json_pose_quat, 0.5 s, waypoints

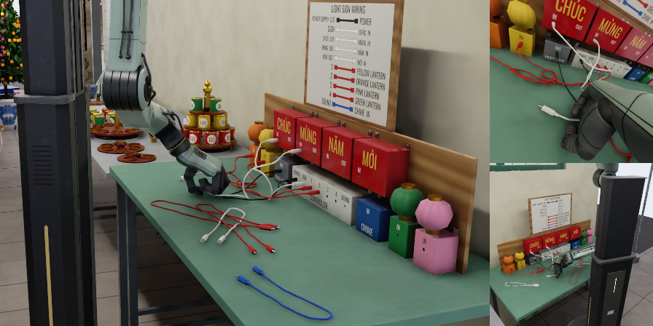R 235 266 1, 2 23 -97, 99 -12 -1, 8, tips 22 37 129, 23 76 131, 8 52 90, -13 48 80. Base. Camera 313 -1598 546, 1 97 -23, 100 -1 2
{"arm": {"position": [0.235, 0.266, 0.001], "rotation": [0.078, -0.742, -0.660, -0.083], "gripper": 0.008, "thumb": [0.022, 0.037, 0.129], "index": [0.023, 0.076, 0.131], "middle": [0.008, 0.052, 0.090], "ring": [-0.013, 0.048, 0.080]}, "base": [0.000, 0.000, 0.000]}

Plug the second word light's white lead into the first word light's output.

{"arm": {"position": [0.235, 0.282, 0.030], "rotation": [0.082, -0.706, -0.699, -0.079], "gripper": 0.009, "middle": [0.007, 0.052, 0.090], "ring": [-0.013, 0.049, 0.080]}}
